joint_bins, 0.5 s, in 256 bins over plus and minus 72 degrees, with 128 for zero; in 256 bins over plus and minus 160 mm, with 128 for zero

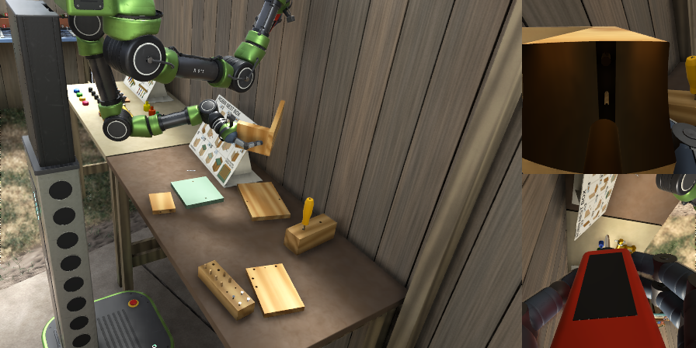R joints -13 69 86 28 -108 -152, 653 39 1503, -14 50 -85, -96 -29 -2, 35, tips 0 -27 144, 12 25 145, -12 25 146. L joints -22 5 102 62 -71 9, 571 -132 1144, 69 -72 -7, -67 -61 -43, 11, tips 0 12 144, 12 -17 147, -12 -15 146. Torso joints 759. Base. Camera -261 -1284 1781, 52 70 -48, 83 -54 11

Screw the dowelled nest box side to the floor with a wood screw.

128 128 128 128 128 128 40 128 128 128 128 128 128 128 128 128 103 133 129 99 138 206 0 128 128 128 128 128 128 128 128 128 128 128 128 128
